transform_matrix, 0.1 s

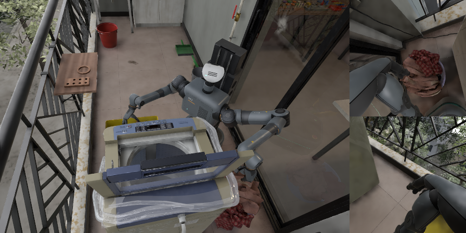R 371 -424 383, -1 43 -90, 93 -32 -16, 96, tips 17 -13 122, 29 105 124, 6 107 125, -18 107 121. L 325 450 702, -28 -51 -81, -2 -84 54, 90, tips 17 8 123, 28 -97 126, 6 -101 125, -17 -101 121. Base. Camera 999 416 1770, -52 -36 -77, -65 76 9
right matrix: 0.357 0.934 -0.005 0.371 0.845 -0.320 0.428 -0.424 0.398 -0.157 -0.904 0.383; gripper: 0.096; thumb: 0.017 -0.013 0.122; index: 0.029 0.105 0.124; middle: 0.006 0.107 0.125; ring: -0.018 0.107 0.121
left matrix: 0.960 -0.019 -0.278 0.325 -0.165 -0.844 -0.511 0.450 -0.225 0.536 -0.814 0.702; gripper: 0.090; thumb: 0.017 0.008 0.123; index: 0.028 -0.097 0.126; middle: 0.006 -0.101 0.125; ring: -0.017 -0.101 0.121
base: 0.000 0.000 0.000

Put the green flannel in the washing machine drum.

right matrix: 0.414 0.910 0.004 0.341 0.846 -0.387 0.368 -0.434 0.336 -0.149 -0.930 0.339; index: 0.029 0.106 0.123
left matrix: 0.960 -0.019 -0.278 0.325 -0.165 -0.844 -0.510 0.450 -0.225 0.536 -0.814 0.702; thumb: 0.017 0.008 0.124; index: 0.029 -0.101 0.125; ring: -0.018 -0.101 0.121
